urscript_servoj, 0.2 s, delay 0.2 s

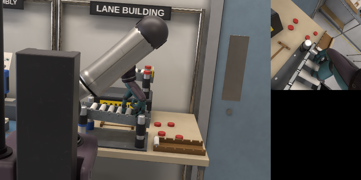R joints 81 47 80 109 -67 76 114, 428 -202 984, 2 33 -94, -5 -94 -33, 31, tips 14 23 124, 24 68 125, 7 69 125, -10 41 60, -22 40 55. Torso joints 681. Camera -931 -211 1408, 97 -1 -23, 1 -100 7
servoj([1.4223, 0.8120, 1.3931, 1.8999, -1.1687, 1.3321, 1.9845])
rq_move(174)
set_thumb([0.014, 0.023, 0.124])
set_index([0.024, 0.068, 0.125])
set_middle([0.007, 0.069, 0.125])
set_ring([-0.010, 0.041, 0.060])
set_little([-0.022, 0.040, 0.055])
set_torso([0.681])

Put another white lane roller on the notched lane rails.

servoj([1.4360, 0.7929, 1.4169, 1.8866, -1.1434, 1.3496, 1.9631])
rq_move(166)
set_thumb([0.014, 0.021, 0.124])
set_index([0.024, 0.069, 0.126])
set_middle([0.006, 0.070, 0.126])
set_ring([-0.010, 0.041, 0.064])
set_little([-0.022, 0.040, 0.058])
